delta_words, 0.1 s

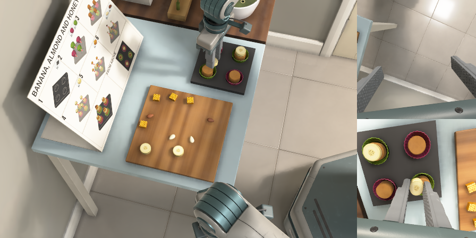R 79 1234 816, 0 100 -1, -53 -1 -85, 25. L 54 1047 228, 0 100 0, 27 0 -96, 128. Base. Camera 1307, -2 89 45, 100 2 0

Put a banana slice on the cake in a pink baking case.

R right 6 down 5 away 64 tipaway 1 close 1 L right 0 tipaway 0 B500500500
